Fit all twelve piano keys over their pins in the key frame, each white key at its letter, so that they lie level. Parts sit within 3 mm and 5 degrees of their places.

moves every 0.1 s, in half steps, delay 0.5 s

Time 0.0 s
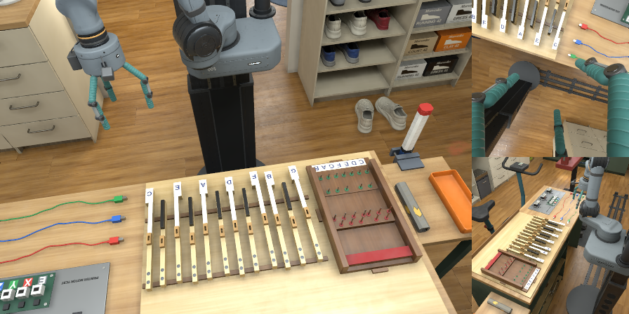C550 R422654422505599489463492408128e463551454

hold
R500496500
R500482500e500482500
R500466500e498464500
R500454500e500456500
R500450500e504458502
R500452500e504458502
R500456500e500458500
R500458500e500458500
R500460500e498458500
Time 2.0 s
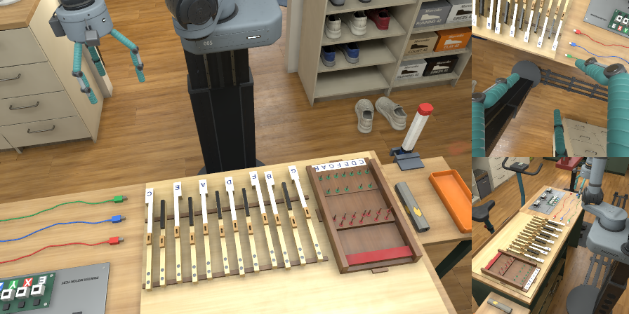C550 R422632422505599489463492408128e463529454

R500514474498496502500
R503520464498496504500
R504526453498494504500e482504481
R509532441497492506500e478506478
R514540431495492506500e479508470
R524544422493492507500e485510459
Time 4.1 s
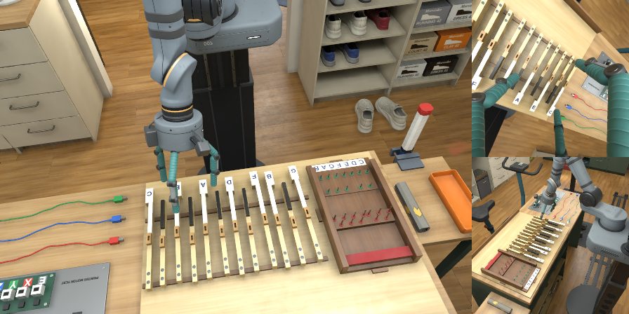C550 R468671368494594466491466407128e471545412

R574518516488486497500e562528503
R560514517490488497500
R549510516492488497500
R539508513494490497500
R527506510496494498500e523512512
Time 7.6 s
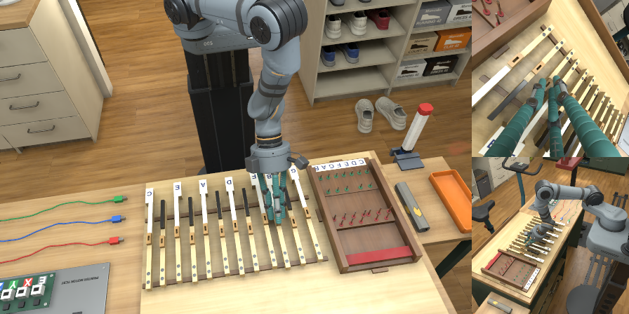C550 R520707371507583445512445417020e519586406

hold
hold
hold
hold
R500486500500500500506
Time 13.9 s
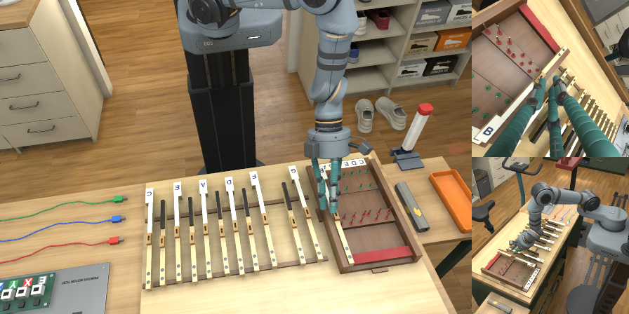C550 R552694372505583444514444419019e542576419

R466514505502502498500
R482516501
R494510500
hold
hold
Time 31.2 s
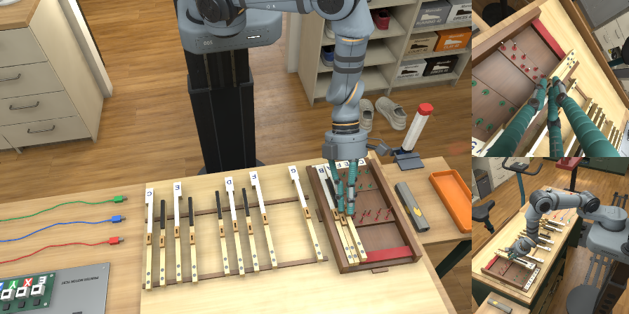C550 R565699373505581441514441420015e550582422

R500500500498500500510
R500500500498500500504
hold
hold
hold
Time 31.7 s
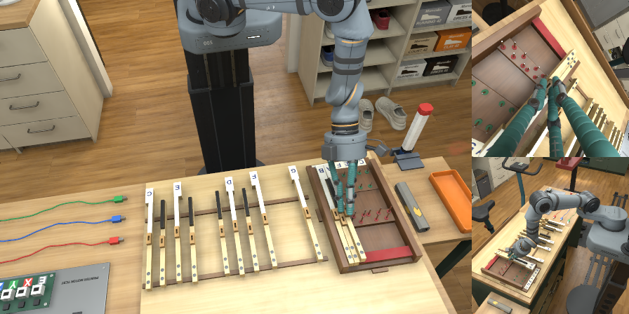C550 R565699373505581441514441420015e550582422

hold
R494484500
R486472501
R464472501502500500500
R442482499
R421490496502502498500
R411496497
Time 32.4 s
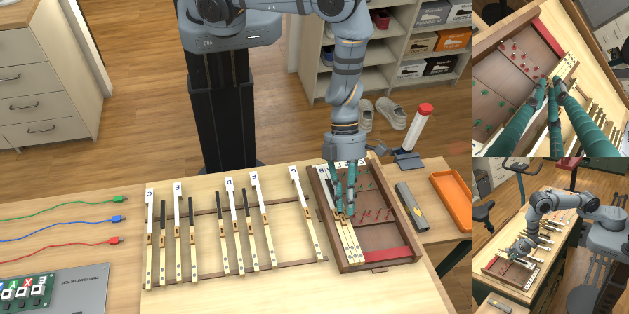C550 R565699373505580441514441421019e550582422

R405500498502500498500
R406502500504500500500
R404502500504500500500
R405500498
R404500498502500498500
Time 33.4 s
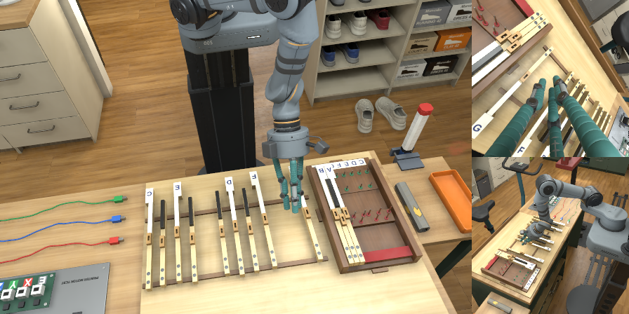C550 R525693372507582443513443419019e519574411

R464512499
R480514498
R494510498
R498504500
hold
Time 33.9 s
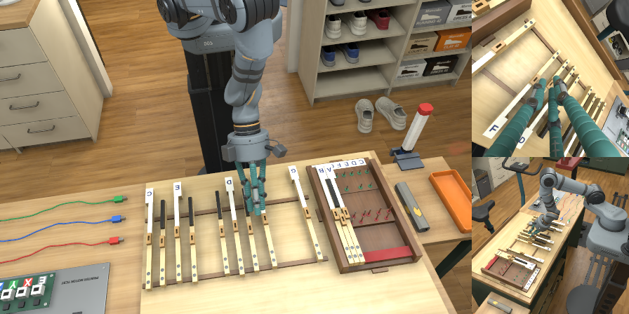C550 R505694371507583445512444418019e505575404

hold
R505516490500500500505
R510532479
R508538477
R504532480
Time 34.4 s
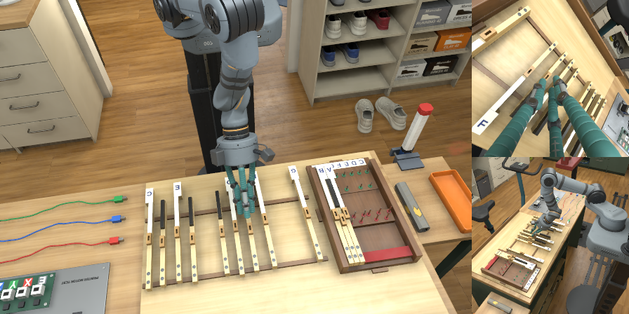C550 R500697371507583445512444418020e500578402

R501526484
R501520488
R502512494
hold
hold
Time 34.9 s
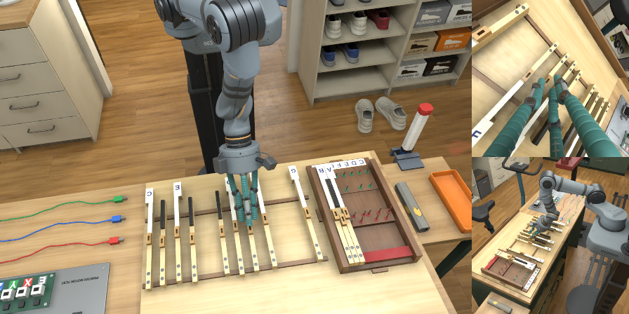C550 R501702368507583445511444418025e500583399

hold
R500500500500500500487
R500500500
hold
hold
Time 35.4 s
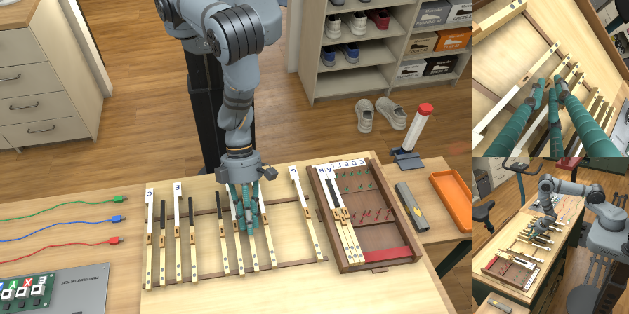C550 R501707365507583445512444418024e500587398

hold
hold
hold
R500500500500500500506
hold
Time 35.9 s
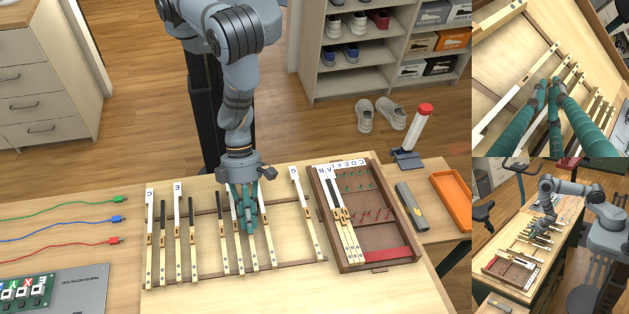C550 R501707365507583445512444418016e500587398

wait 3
R500484500
R500468500
R500450500
R502440502
R526434502498500502500
R552438502
R583460503496500502500
R601484504496500502500
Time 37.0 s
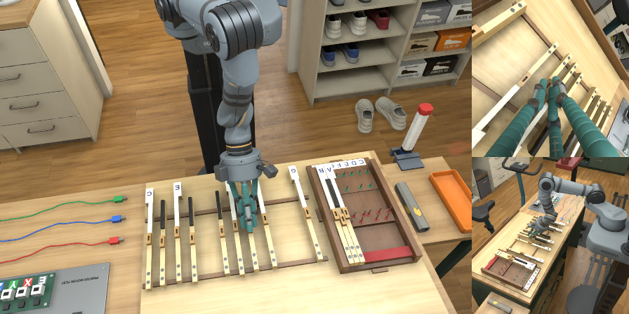C550 R501703365507583445512444418015e499584398

R609496503496500504500
R609500505
R607500505496500502500
R605498505
R607498505496498502500
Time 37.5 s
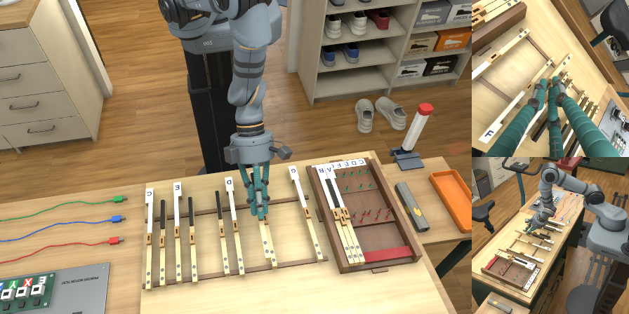C550 R511688366507583444512444418015e506568406

R605498505496498502500
R597500504
R583502503496500500500
R566506503496500500500
R552510504
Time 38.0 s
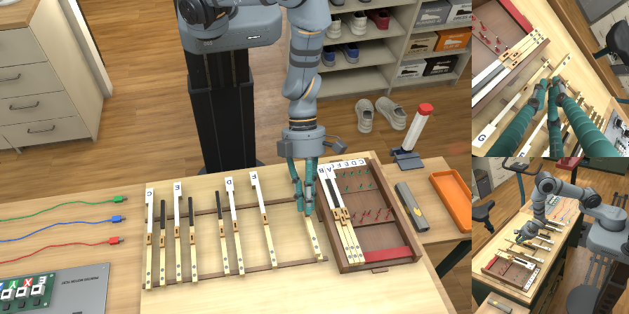C550 R540688367504581442513442420015e531570415

R532512501
R516514499
hold
R500502500
hold
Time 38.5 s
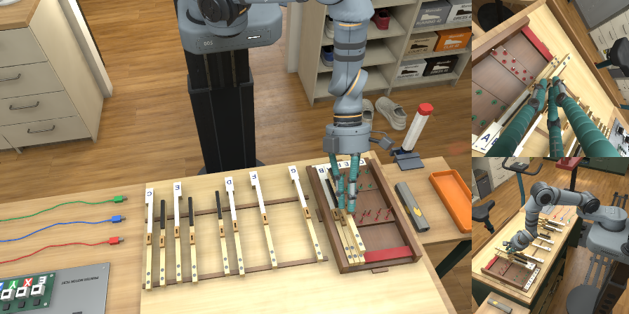C550 R564689369503580440515440421015e548573422

hold
hold
R500504500
R500508500498500500500
R500510500
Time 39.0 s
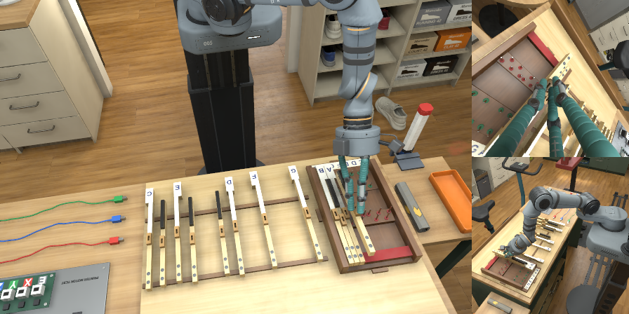C550 R569691369503580440515440421015e551576423

R500512500
R500512500
R500512500
R500510500
R500510500
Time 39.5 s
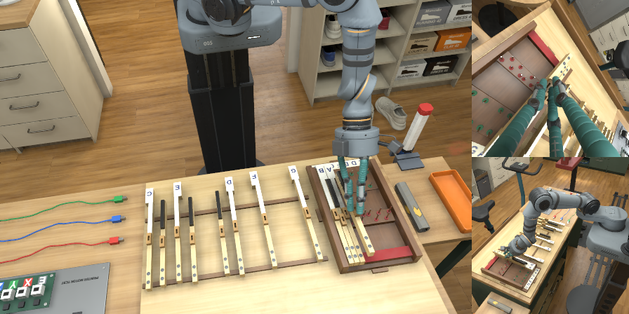C550 R569693369503579439515439422015e552577423

R500510500
R500512500
R500510500
R500510500
R500510500
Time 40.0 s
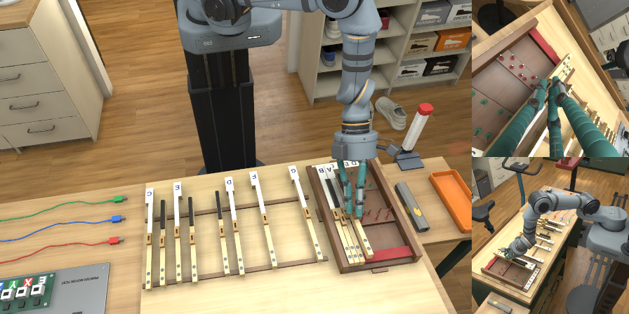C550 R569696369503579439515439422015e552581423

R500508500
hold
hold
R500500500500500500510
R500500500500500500504
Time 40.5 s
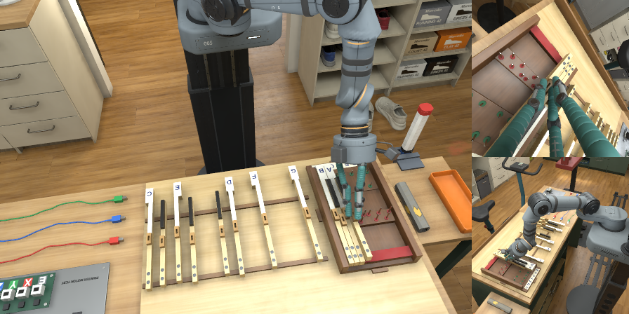C550 R569699369503579439515439422015e553583422

hold
hold
hold
hold
R496484502
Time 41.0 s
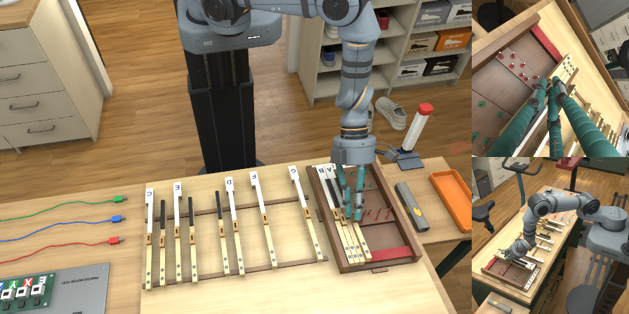C550 R569700369503579439515439422018e553584422

R488472505502500500500
R469472513502500498500
R450480522504500498500
R432488530506500496500
R421496535506500496500
R421502535506498498500
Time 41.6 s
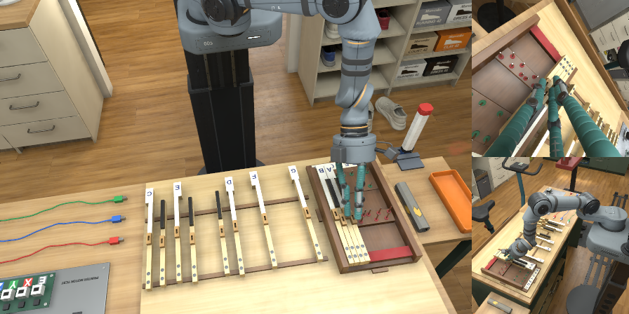C550 R569697369503579439515439422019e553583422

R428504532506498498500
R442508527504500498500
R454510522504500498500
R469514515
R481516508502500500500
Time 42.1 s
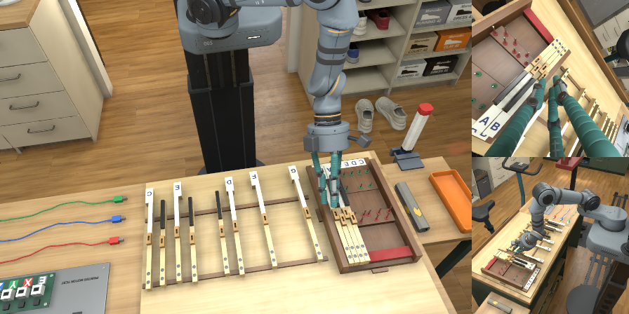C550 R552693376506581442513442420019e543575422

hold
hold
hold
R500500500
R500504498500500500505
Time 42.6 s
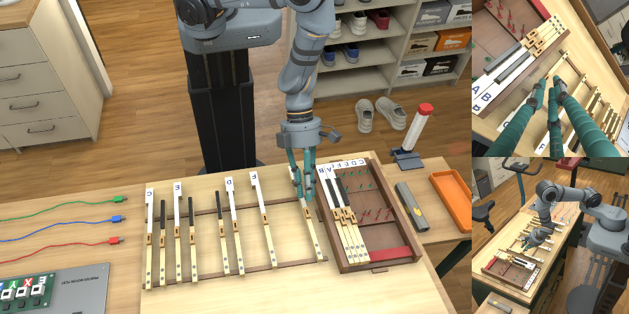C550 R539696382509583445513444418020e535576421

R507518489
R512532479500502500500
R512536475
R506534479
R501526484
R499520488
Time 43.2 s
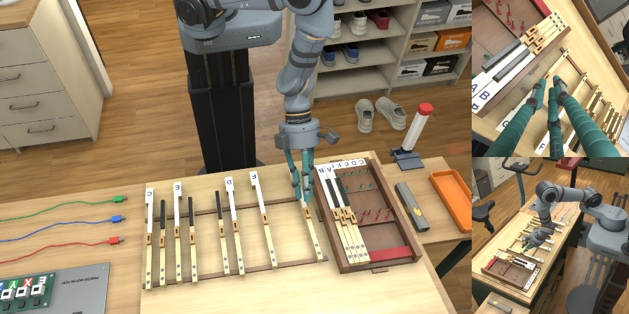C550 R539697382509583445513444418020e535577420

R500512494
hold
hold
R500498500
R500500500500500500487
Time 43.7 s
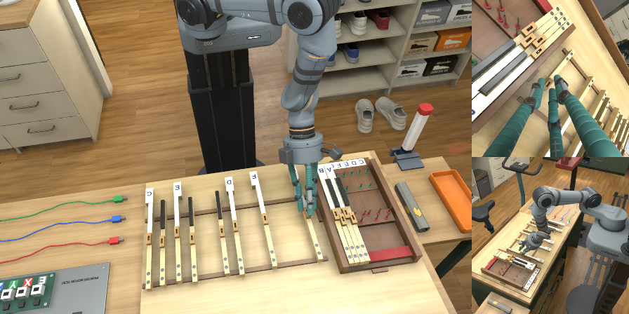C550 R541706377508583445512444418024e536585416

hold
R500500500
hold
hold
hold
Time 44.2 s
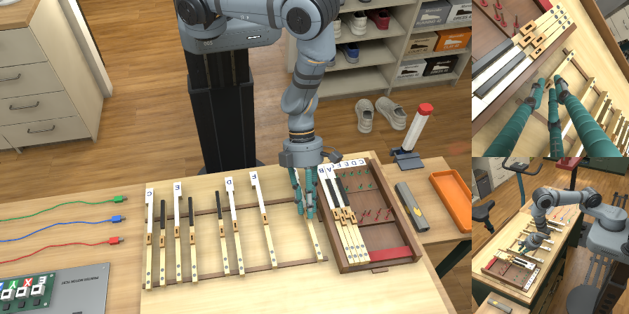C550 R541707376508583445512444418024e536587415

hold
R500500500500500500507
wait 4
R500486500
R500470500
R500452500
R502442500
R520436498498500500500
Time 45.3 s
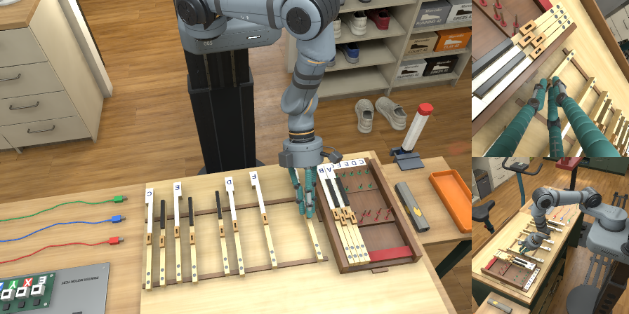C550 R541707376508583445512444418016e536587415

R544436496496502498500
R574456494496502498500
R592480492496502498500
R592496490496500498500
R580502491496500498500
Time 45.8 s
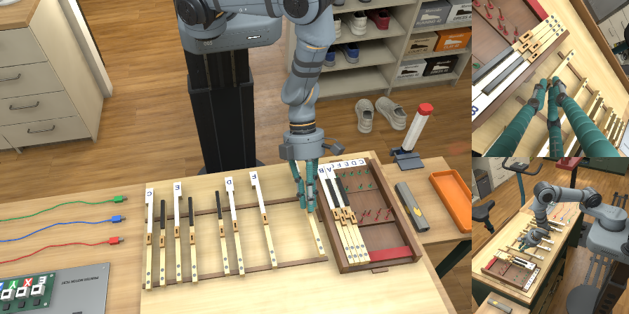C550 R541698376508583445512444418016e534578417

R564506495496500498500
R550508496
R530512498
R516514499498500498500
hold
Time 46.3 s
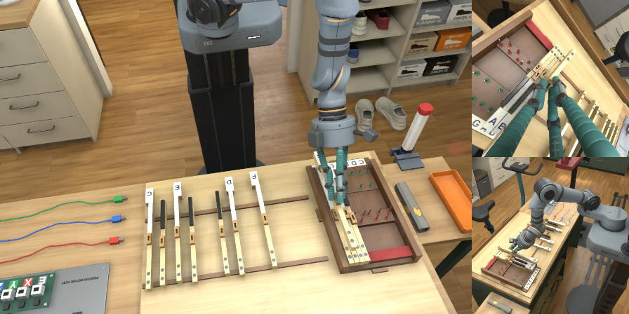C550 R560688374509582443511442419016e542571423

hold
hold
R500500500
R500502500
R500506500
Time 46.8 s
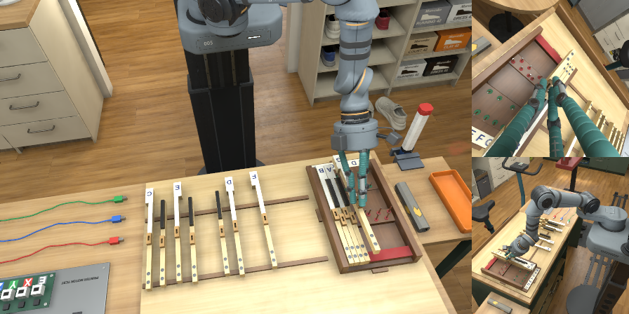C550 R572691374509580441510440420016e550576425

R500508500500498500500
R500510500
R500512500
R500512500
R500510502
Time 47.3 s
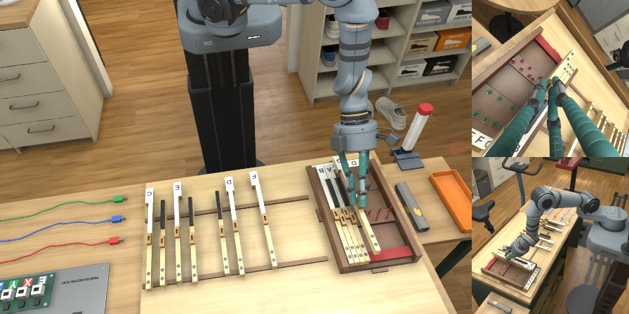C550 R572692374509580441510440421016e550576425

R500510502
R500510500
R500510500
R500510500
R500510500
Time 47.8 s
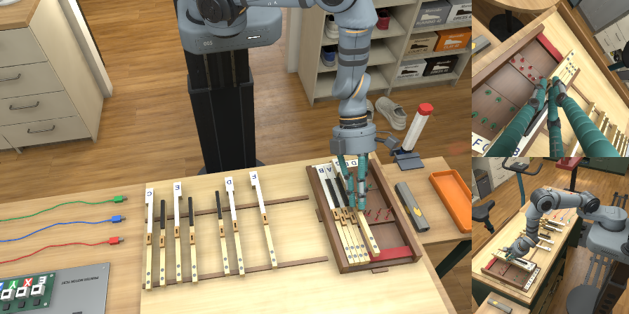C550 R572695373510580441510440421016e551579424

R500510500
R500510500
hold
hold
hold
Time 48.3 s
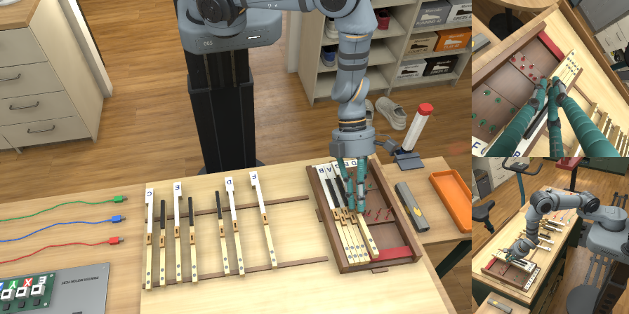C550 R572697374510580441510440421016e551581424

R500500500500500500510
R500500500500500500504
hold
hold
hold
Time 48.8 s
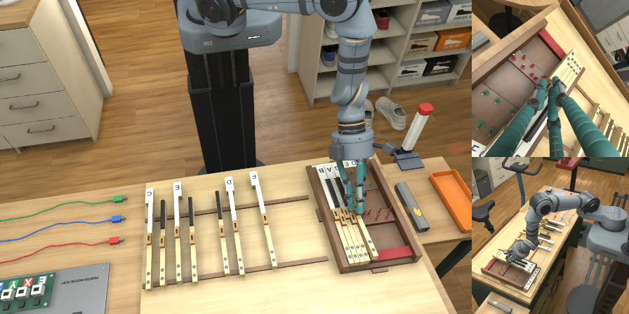C550 R572699373510580441510440421016e552583424

hold
R494484500
R484470499
R462470499
R438482497502500500500
R417492497
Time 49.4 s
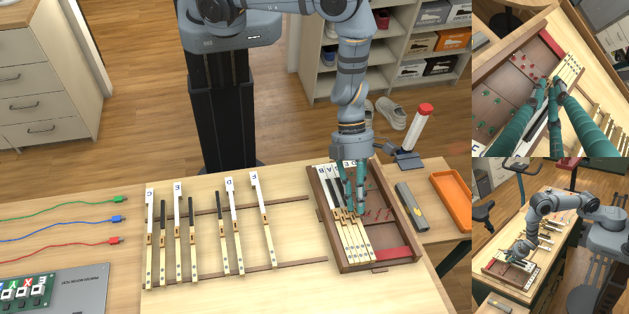C550 R572699373510580441510440421020e552583424

R405498496502500502500
R401500496502500502500
R401500496
R399500496502500502500
R399502496
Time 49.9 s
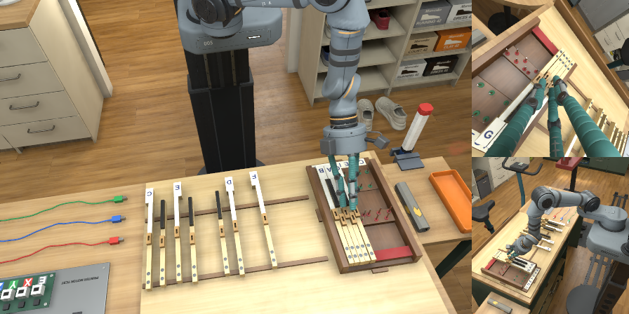C550 R564694373510580441510440420020e546577422

R399502496
R400502498502500500500e428498460
R399500496e421498462
R399502496502500502500e415500467
R399502496502500502500
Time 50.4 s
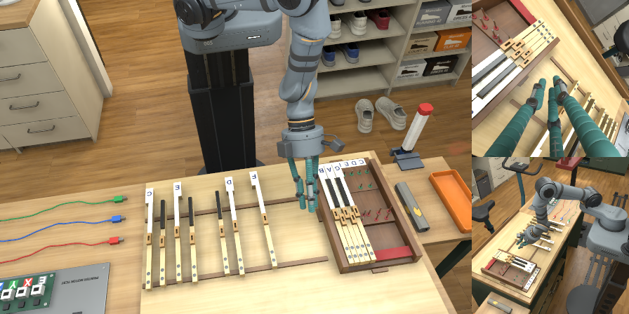C550 R537693372509581442511442420020e529575415

R399502496502500502500
R405500496
R415500497502500500500
R430506498
R444510499
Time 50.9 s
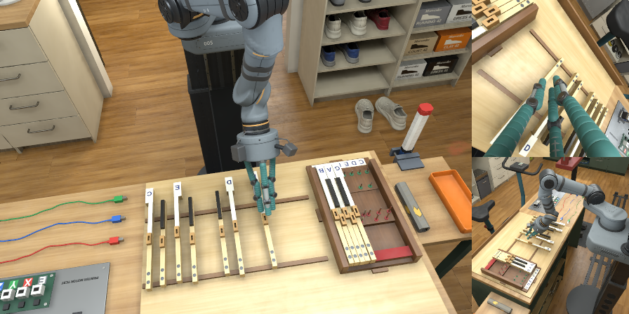C550 R510693371509582443512443419020e508575406

R464514499500500502500
R478514498
R490510499
hold
hold
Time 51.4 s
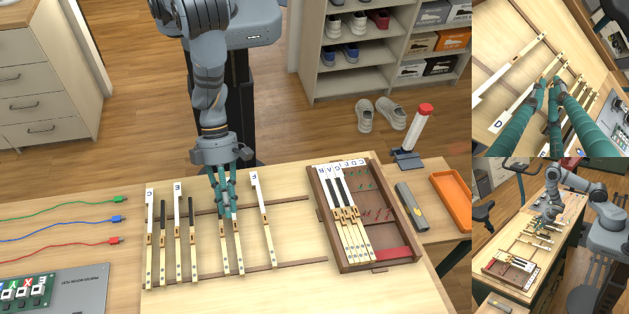C550 R485695370509583445512444418020e481576399

hold
R509516489500500500504
R514530481500500502500
R510536479
R504532480
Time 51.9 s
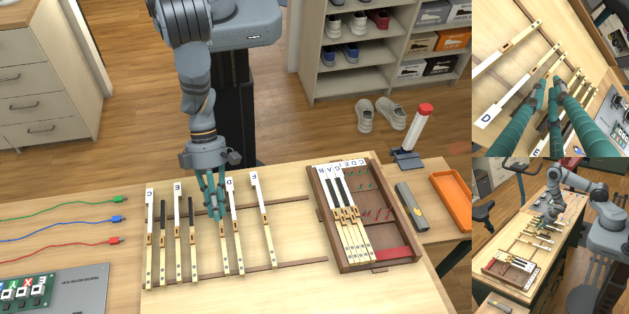C550 R480697369508583445513444418020e478578398

R501526484
R501520488
R502512494
hold
hold
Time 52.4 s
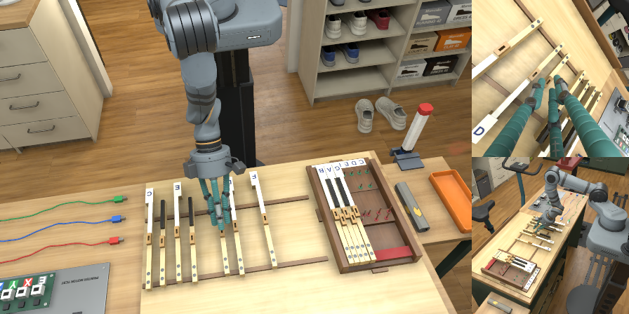C550 R483703365507583445513444418024e480583396

hold
R500500500500500500488
hold
hold
hold
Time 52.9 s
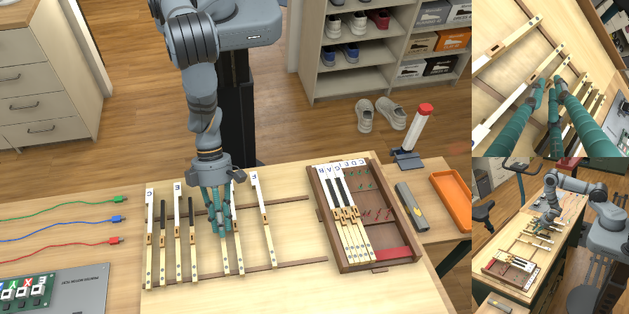C550 R483707363507583445513444418024e480587395

hold
hold
R500500500500500500506
hold
hold
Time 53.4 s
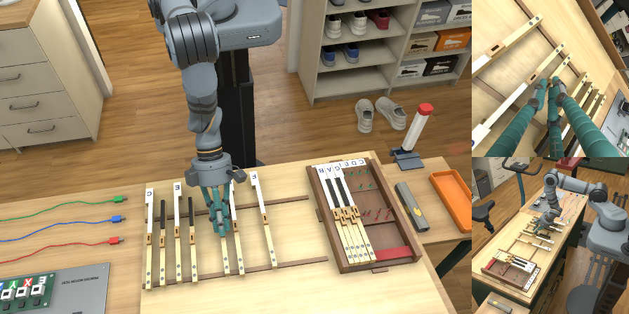C550 R483707363507583445513445418016e480587395

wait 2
R500484500
R500468500
R500450500
R504438500
R526434502
R554438504498500498500
R585460503
R603484504
R609496505498500498500
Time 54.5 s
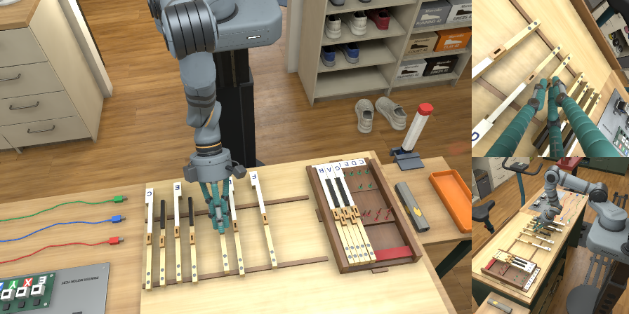C550 R483700363507583445513445418015e479581396

R609500507
R607500507498500498500
R607500507498500498500
R607500507498500498500
R609498505498500496500
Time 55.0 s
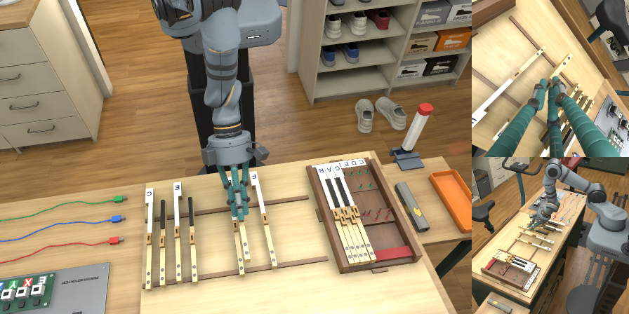C550 R499688365508583445513444418015e494568403

R609498505
R607498507498500498500
R607498507498500498500
R607498505498500498500
R597500506498500498500
